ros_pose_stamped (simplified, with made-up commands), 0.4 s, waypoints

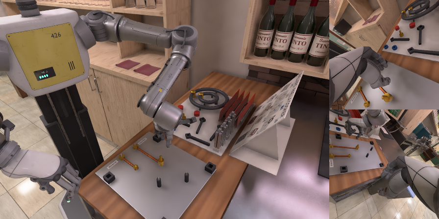R 564 -176 221, 0 0 -100, 64 77 0, 38, tips 14 24 134, 25 78 135, 6 78 135, -11 78 131. L 516 227 86, 1 0 -100, 91 -41 1, 32, tips 15 -26 134, 25 -75 135, 7 -75 136, -11 -43 71. Base. Camera 990 -165 676, -63 52 -58, 66 75 -5
right_pose: {position: {x: 0.5641, y: -0.1765, z: 0.2207}, orientation: {x: 0.340, y: 0.940, z: -0.001, w: 0.001}}
right_gripper: {position: 0.0383}
right_thumb: {thumb_x: 0.0141, thumb_y: 0.0236, thumb_z: 0.1340}
right_index: {index_x: 0.0247, index_y: 0.0780, index_z: 0.1354}
right_middle: {middle_x: 0.0063, middle_y: 0.0781, middle_z: 0.1351}
right_ring: {ring_x: -0.0112, ring_y: 0.0782, ring_z: 0.1313}
left_pose: {position: {x: 0.5165, y: 0.2271, z: 0.0857}, orientation: {x: 0.838, y: 0.545, z: 0.004, w: 0.004}}
left_gripper: {position: 0.0324}
left_thumb: {thumb_x: 0.0146, thumb_y: -0.0265, thumb_z: 0.1336}
left_index: {index_x: 0.0253, index_y: -0.0752, index_z: 0.1354}
left_middle: {middle_x: 0.0070, middle_y: -0.0748, middle_z: 0.1356}
left_ring: {ring_x: -0.0105, ring_y: -0.0434, ring_z: 0.0711}
base: {forward: 0.0000, left: 0.0000, turn_left: 0.000}

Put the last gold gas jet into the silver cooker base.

right_pose: {position: {x: 0.5643, y: -0.1755, z: 0.2210}, orientation: {x: 0.340, y: 0.940, z: -0.003, w: 0.002}}
right_thumb: {thumb_x: 0.0139, thumb_y: 0.0233, thumb_z: 0.1340}
right_index: {index_x: 0.0247, index_y: 0.0784, index_z: 0.1356}
right_middle: {middle_x: 0.0063, middle_y: 0.0784, middle_z: 0.1351}
left_pose: {position: {x: 0.4462, y: 0.3616, z: 0.0786}, orientation: {x: 0.684, y: 0.730, z: 0.000, w: 0.004}}
left_thumb: {thumb_x: 0.0145, thumb_y: -0.0266, thumb_z: 0.1336}
left_index: {index_x: 0.0253, index_y: -0.0751, index_z: 0.1353}
left_ring: {ring_x: -0.0105, ring_y: -0.0433, ring_z: 0.0705}
base: {forward: 0.0001, left: 0.0001, turn_left: 0.000}
